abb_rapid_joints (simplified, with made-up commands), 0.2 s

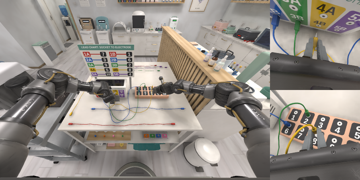R joints 77 30 -107 75 -17 -15 -83, 734 -169 100, 64 37 -67, 50 -86 0, 12. L joints 86 19 -124 86 -40 -32 -26, 649 182 48, 55 1 -84, 1 -100 0, 12. Torso joints 854. Base. Head 0 45. Camera 131 0 692, 71 0 -71, 0 -100 0
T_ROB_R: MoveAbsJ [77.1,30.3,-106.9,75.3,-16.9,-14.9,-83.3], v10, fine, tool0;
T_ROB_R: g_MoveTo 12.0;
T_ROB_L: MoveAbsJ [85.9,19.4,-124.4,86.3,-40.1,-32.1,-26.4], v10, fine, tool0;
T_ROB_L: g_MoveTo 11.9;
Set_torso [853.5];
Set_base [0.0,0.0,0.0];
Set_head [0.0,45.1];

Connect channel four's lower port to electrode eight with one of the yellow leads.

T_ROB_R: MoveAbsJ [76.5,29.9,-107.0,74.6,-16.4,-14.6,-83.7], v30, fine, tool0;
T_ROB_R: g_MoveTo 0.0;
T_ROB_L: MoveAbsJ [85.7,18.9,-124.3,84.4,-39.8,-31.0,-27.2], v40, fine, tool0;
T_ROB_L: g_MoveTo 0.0;
Set_head [0.1,45.1];
